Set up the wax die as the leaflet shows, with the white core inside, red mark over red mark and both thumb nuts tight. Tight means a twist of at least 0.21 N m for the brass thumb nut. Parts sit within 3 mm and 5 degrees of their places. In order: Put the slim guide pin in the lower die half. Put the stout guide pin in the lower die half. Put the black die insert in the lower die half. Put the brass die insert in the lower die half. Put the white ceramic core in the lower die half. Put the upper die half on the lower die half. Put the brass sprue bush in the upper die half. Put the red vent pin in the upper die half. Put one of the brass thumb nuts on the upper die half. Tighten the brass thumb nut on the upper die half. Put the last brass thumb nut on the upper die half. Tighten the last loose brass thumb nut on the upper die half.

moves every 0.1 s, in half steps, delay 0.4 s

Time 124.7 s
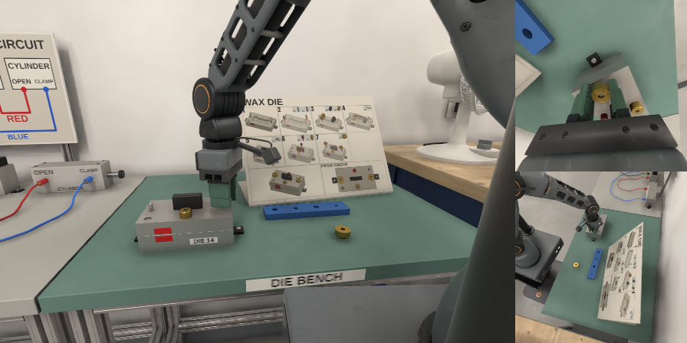C518 R484555364501600499461500408027e531452316

R500500500500608500500
R500500500500606500500
R500500500500606500500
R500500500500608500500
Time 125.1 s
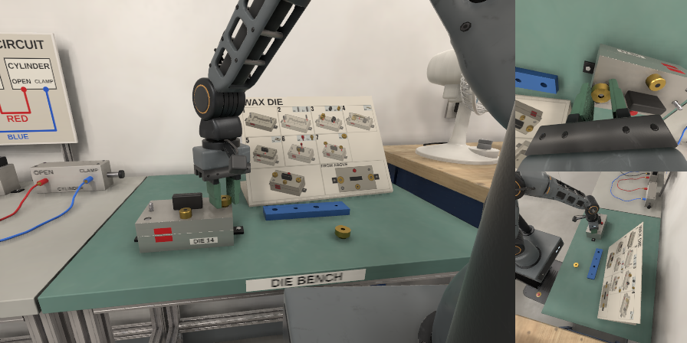C518 R484555364501600499407501462027e531453316

R500500500500608500500
R500502500500608500500
R500502500500608500500
R500502500500608500500
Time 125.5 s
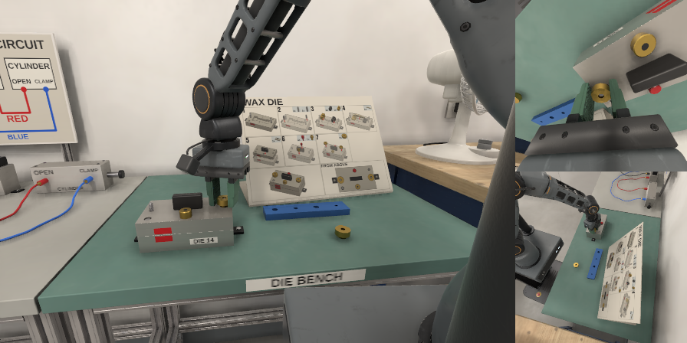C518 R484555364501600499408501539027e531453316

R500500500500608500500
R500500500500606500500
R500500500500606500500
R500500500500600500514
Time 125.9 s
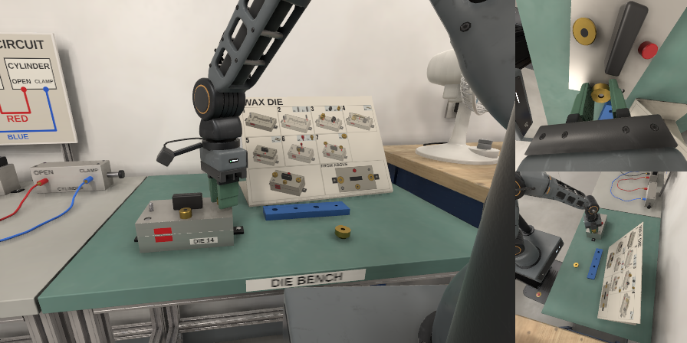C518 R484555364501600499453501588027e531453316

R500500500500564500509
R500500500500524500500
hold
hold
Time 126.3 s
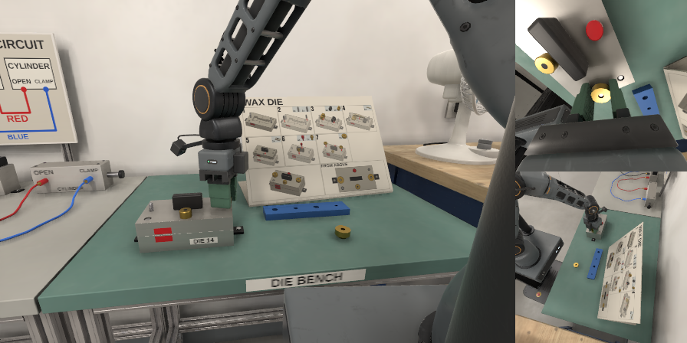C518 R484555364501600499538500592027e531453316

R500500500500500500500
R500500500500494500500
R500500500500456500500
R500500500500416500500
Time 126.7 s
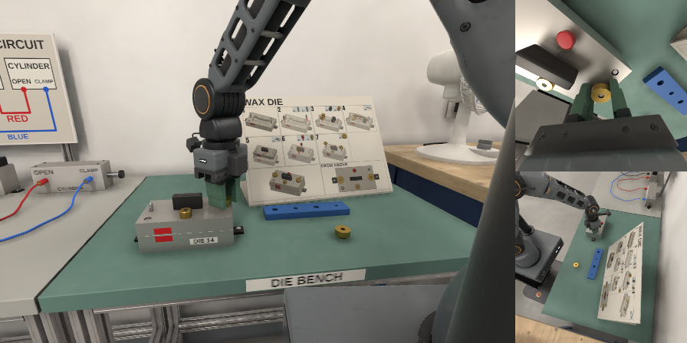C518 R484555364501600499555500583033e531453316

R500500500500396500500
R500500500500394500500
R500500500500394500500
R500500500500392500500
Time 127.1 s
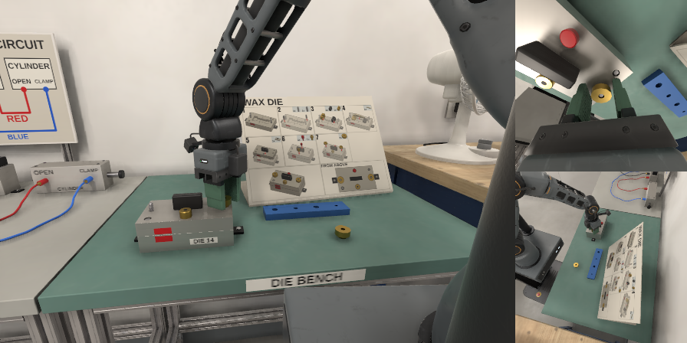C518 R484555364501600499544500590036e531453316

R500500500500392500500
R502500500500392500500
R502500500500392500500
R500500500500392500500
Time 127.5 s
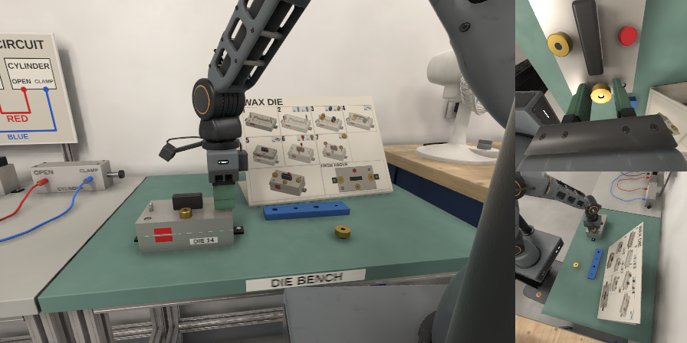C518 R484555364501600499470501595036e531453316

R500500500500394500500
R500500500500394500500
R500500500500394500500
R500500500500392500500
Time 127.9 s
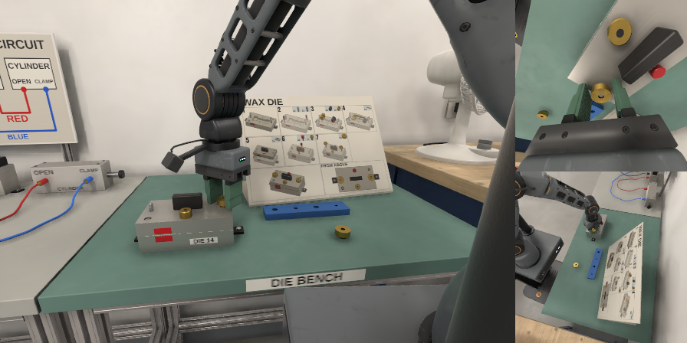C518 R484555364501600500407501537036e531453316

R500500500500392500500
R500500500500392500500
R500500500500392500500
R500500500500394500500
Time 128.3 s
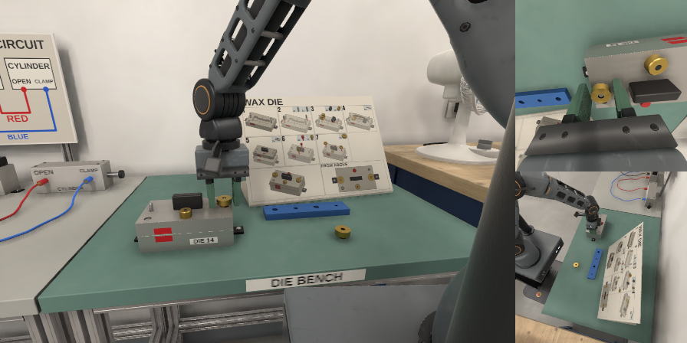C518 R484555364501600499405500470036e531453316

R500500500500394500500
R500500500500392500500
R500500500502392500500
R500498500502392500500
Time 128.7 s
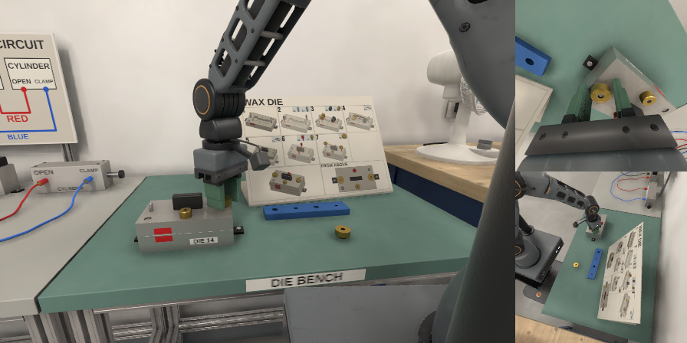C518 R484555364501600499463499407036e531453316

R500498500500394500500
R500500500500392500500
R502500500500392500500
R502500500500392500500
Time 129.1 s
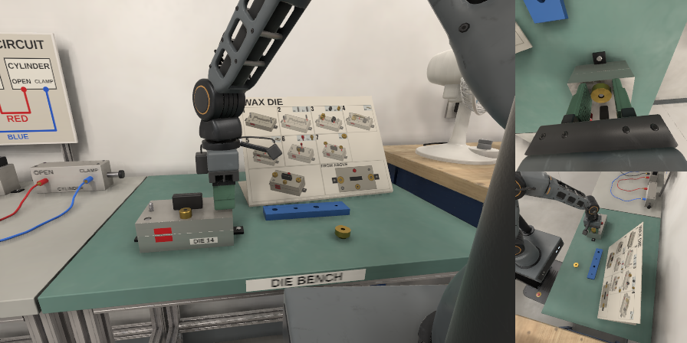C518 R484555364501600499530499405036e531453316

R500500500500394500500
R500500500500400500500
R500500500500436500500
hold
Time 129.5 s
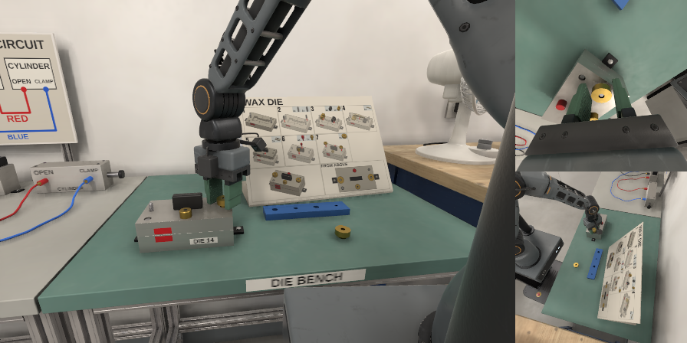C518 R484555364501600499593499463036e531453316

R500500500
R500500500502500500464
hold
R500500500500500500500
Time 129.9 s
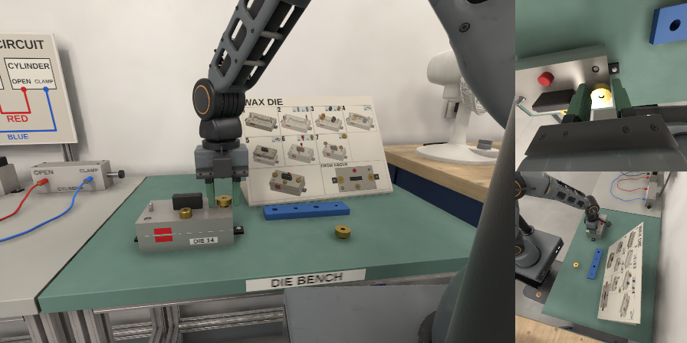C518 R484555364501600499598499519036e531453316

hold
hold
hold
hold
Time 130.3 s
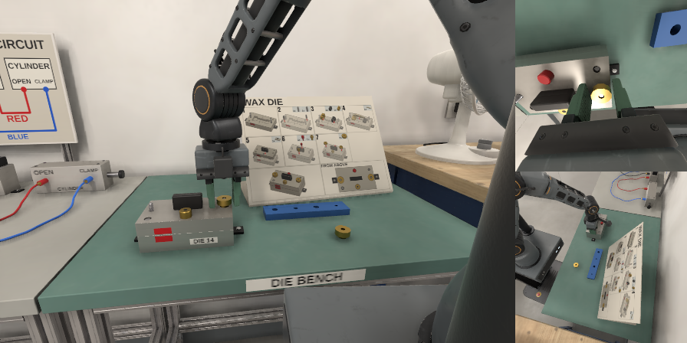C518 R484555364501600500598499520036e531453316

hold
R500500500500542500500
R500500500500584500500
R500500500500600500500
R500500500500602500500
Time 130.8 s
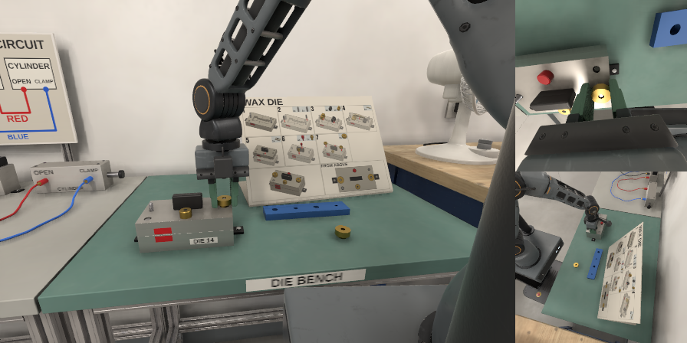C518 R484555364501600499598499520027e531453316

R500500500500602500500
R500500500500602500500
R498500500500602500500
R498500500500602500500
